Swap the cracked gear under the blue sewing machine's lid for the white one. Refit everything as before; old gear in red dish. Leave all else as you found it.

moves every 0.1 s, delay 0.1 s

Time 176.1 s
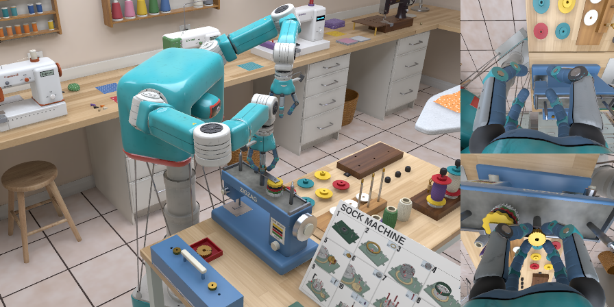C528 R527692586500600500503500600025t500482623i518500624m500520623r480500624e490637523 L548671647500600500599500486041t500527623i528500624m500473623r472500623e556605718

R499498501500444499500i504500499m500501500r499500499
R499499501499443500500
R499499500499444500500r501500500
R499499500500444500500
R499499500500444500500e499499499
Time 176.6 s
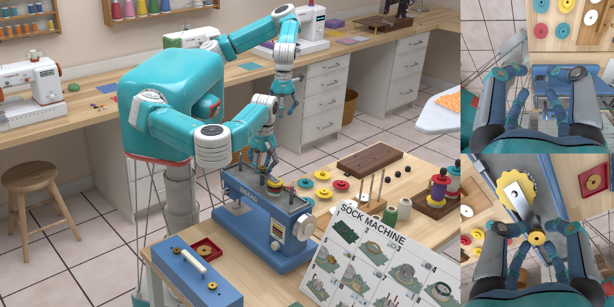C528 R527692586500600500411500546033t500477623i523500623m500523623r477500623e491639523 L548671647500600500599500486041t500527623i528500624m500473623r472500623e556605718

R499499500500444500500
R500498500499443499500
R499498501499443499500
R499498501500444500500
R499499500500444500500
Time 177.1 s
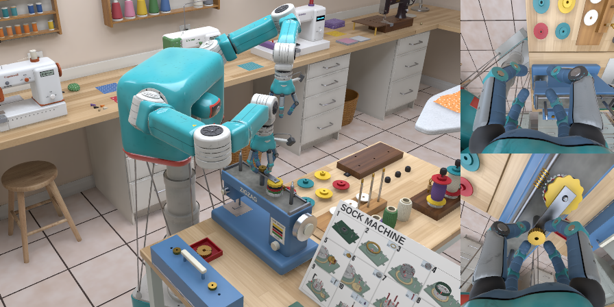C528 R527692586500600500417500444033t500477623i523500623m500523623r477500623e491639523 L548671647500600500599500486041t500527623i528500624m500473623r472500623e556605718

R499499500500444500500
R499498500499443500500
R499498501499444500500
R499499501500443500500
R499499500500443500500e499498499
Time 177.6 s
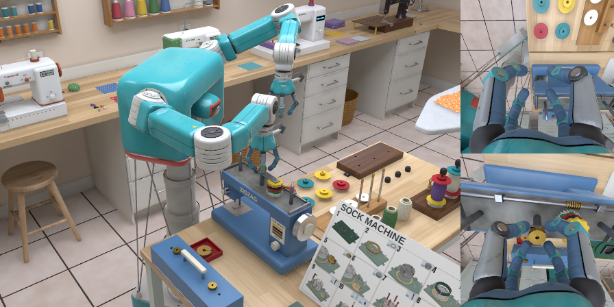C528 R527692586500600500508500400033t500477623i523500623m500523623r477500623e491640523 L548671647500600500599500486041t500527623i528500624m500473623r472500623e556605718

R500499500500444500500
R500498500500444500500
R499499500500443500500
R499499500499443500500
R499498500499444499500
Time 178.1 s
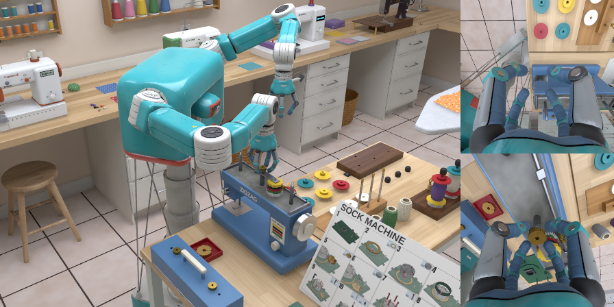C528 R527692586500600501591501459033t500477623i523500623m500523623r477500623e491640523 L548671647500600500599500486041t500527623i528500624m500473623r472500623e556605718

R499498501500444500500
R499499500500444500500
R500499500499443500500
R499498500499456500500
R499498501500479500500
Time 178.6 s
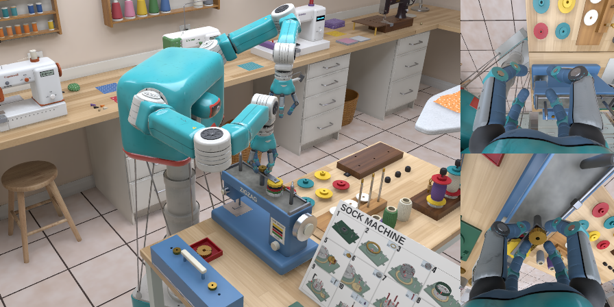C528 R527692586500600500580500560033t500477623i523500623m500523623r477500623e491641523 L548671647500600500599500486041t500527623i528500624m500473623r472500623e556605718

hold
hold
Rt500505500i496500500m500497500r505500500
R499499500500502500500t500506500m500496500
R499499500500503500500t500506499i496500500m500496500r506500499
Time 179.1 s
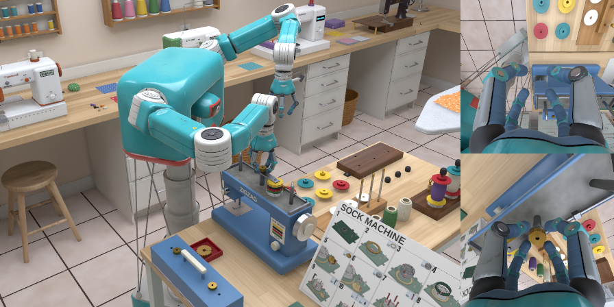C528 R527692586500600500568500574031t500478623i523500623m500523623r478500623e491641523 L548671647500600500599500486041t500527623i528500624m500473623r472500623e556605718

R499499500500507500500t500506499i495500500m500496500r506500499
R500499501500520500500t500501500m500496500r505500500
R500498501500534500500i495500500m500500501r500500499
R499498501500545499500t500504498i496500498m500496498r505500498e500496500
R499499501500552499500t500510495i488500494m500489494r512500493
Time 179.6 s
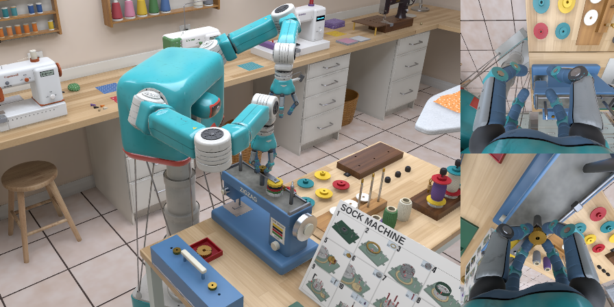C528 R528692586499600500587500550023t500482624i518500624m500519624r482500624e491641524 L548671647500600500599500486041t500527623i528500624m500473623r472500623e556605718

R499499500501555500500t500514493i484500491m500483491r518500491
R500498500501555500500t500511495i487500494m500488494r515500493
R500498500500555500500r514500494
R500498500500555500500t500511495i487500493m500487494r514500493
R500498500500555500500t500512494i484500492m500485493r516500492
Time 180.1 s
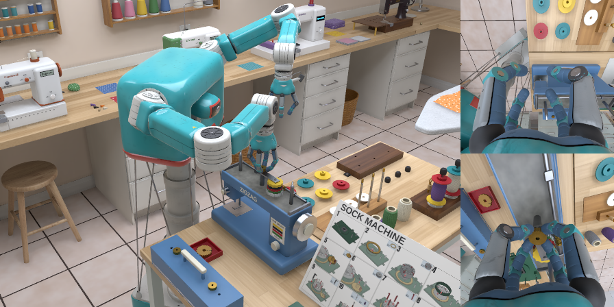C528 R527692586500600500588500453020t500484623i517500623m500517622r483500623e491640523 L548670647500600500599500486041t500527623i528500624m500473623r472500623e556605718

R500498500500556500500t500514493i483499491m500484492r518499490
R499498500500555500500i482499490m500483491r519499489e500496500
R499498500500555499500i482499490
R499498500500555499500i482499490r519499490
R499498500501555500500
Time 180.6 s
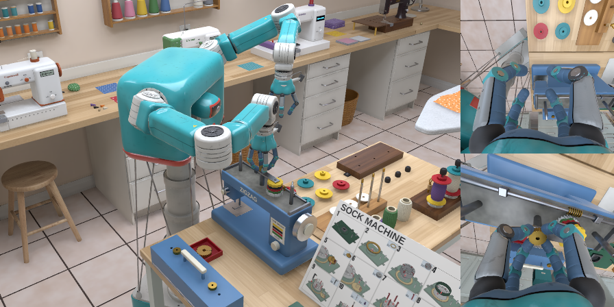C528 R527692586500600500504500400020t500484623i517500623m500517622r484500623e491639524 L548670647500600500599500486041t500527623i528500624m500473623r472500623e556605718

R499498500501555500500
R499498500500556500500
R499498500500556500500
R499498500500555500500e500496499
R499498500500555500500
